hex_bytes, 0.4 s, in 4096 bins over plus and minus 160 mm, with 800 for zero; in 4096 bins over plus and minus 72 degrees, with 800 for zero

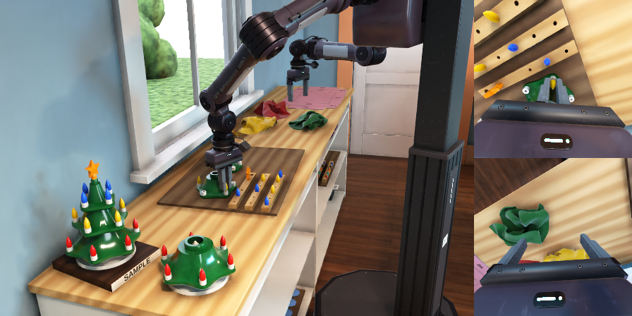R 252 461 1977, 0 100 0, -64 0 -77, 110. L -59 573 1290, 0 100 0, -74 0 -67, 12. Base. Camera 626, -1 35 94, 100 4 0

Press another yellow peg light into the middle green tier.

8008008008008008000007FE7FB837800800800FFF800800800
